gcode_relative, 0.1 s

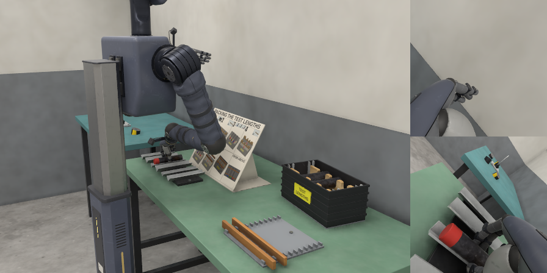R 285 245 42, 23 14 -96, 15 97 18, 24, tips 15 29 124, 24 67 126, 6 68 125, -10 40 59, -21 40 53. L 549 286 510, 68 -69 -24, -72 -70 -1, 96, tips 15 12 123, 21 -106 124, 4 -106 125, -13 -107 122, -28 -104 102. Base. Camera -630 -1321 637, 57 78 -26, 81 -59 -1

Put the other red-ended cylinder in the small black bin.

T1 G91 G1 X-0.1 Y-0.1 Z7.2 A0.0 B0.0 C0.0 S8.9
